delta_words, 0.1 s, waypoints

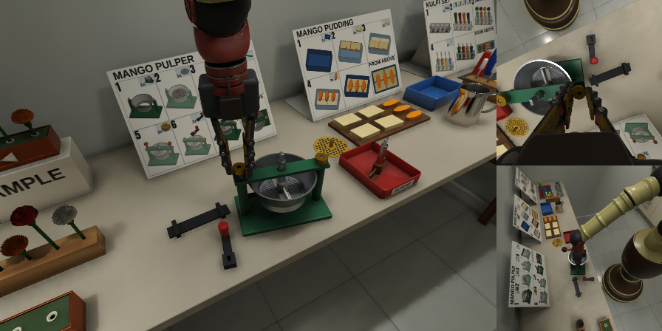R -44 342 402, 0 100 0, -99 0 -10, 25. Base. Camera 506, -5 65 75, 100 7 0

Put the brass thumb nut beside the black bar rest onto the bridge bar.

R down 12 tipaway 0 close 9 B500500500
